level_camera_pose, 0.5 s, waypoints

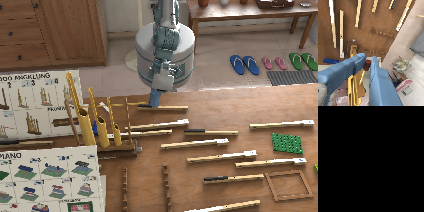R -29 921 885, -20 89 -41, 9 -40 -91, 14. Base. Camera 1959, -1 73 69, 100 1 0
R493730471480589459509460409014 B500500500

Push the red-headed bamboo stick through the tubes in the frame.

R491730471480589459509460409000
